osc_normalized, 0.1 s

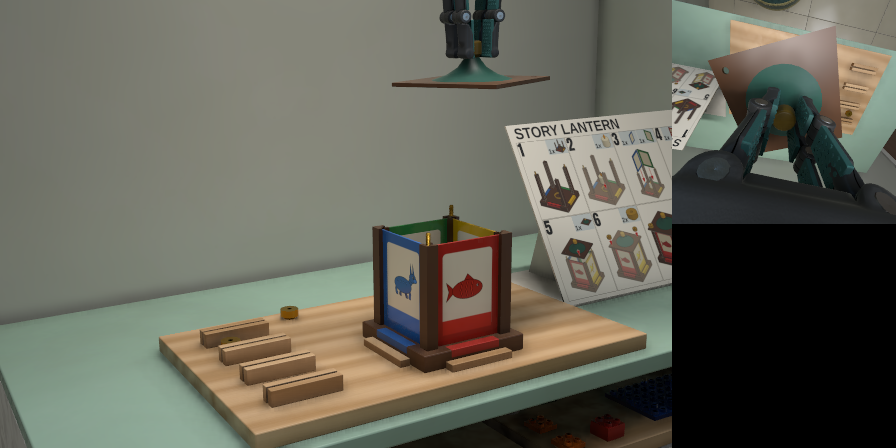R 641 -69 403, 0 0 -100, 47 88 -1, 21. Camera 73 886 430, 62 -75 -22, -77 -63 -3

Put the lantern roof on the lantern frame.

[0.011, 0.038, -0.088, 0.005, 0.002, 0.227, 0.99]
